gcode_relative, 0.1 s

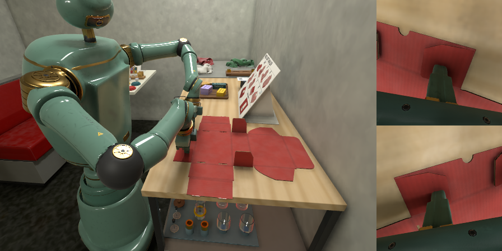R 431 -55 822, 1 30 -95, 2 95 30, 0. L 435 92 821, -1 -30 -95, 4 95 -30, 0. Base. Camera 537 -688 1300, -13 86 -50, 99 13 -4

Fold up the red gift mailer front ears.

T1 G91 G1 X-0.1 Y-8.1 Z12.7 A1.4 B0.0 C0.0 S0.0
T2 G91 G1 X0.5 Y6.7 Z12.6 A-1.7 B0.2 C0.0 S0.0
